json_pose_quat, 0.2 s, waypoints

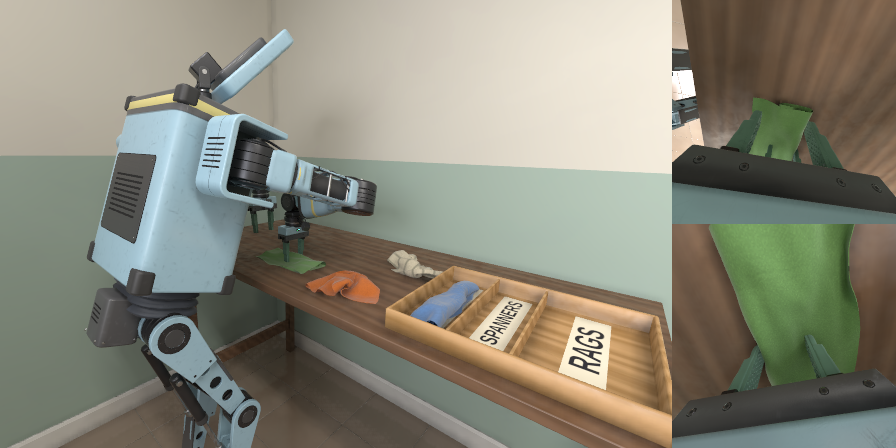R 372 -23 854, -1 1 -100, -100 0 1, 57. L 346 119 941, -1 -9 -100, 100 -1 0, 61. Base. Camera -409 -887 1246, 74 63 -22, 65 -76 2
{"right": {"position": [0.372, -0.023, 0.854], "rotation": [0.000, 0.706, -0.708, -0.006], "gripper": 0.057}, "left": {"position": [0.346, 0.119, 0.941], "rotation": [0.029, 0.711, 0.702, -0.033], "gripper": 0.061}, "base": [0.000, 0.000, 0.000]}

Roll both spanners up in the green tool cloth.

{"right": {"rotation": [0.001, 0.706, -0.708, -0.005], "gripper": 0.051}, "left": {"rotation": [0.030, 0.711, 0.702, -0.032]}}
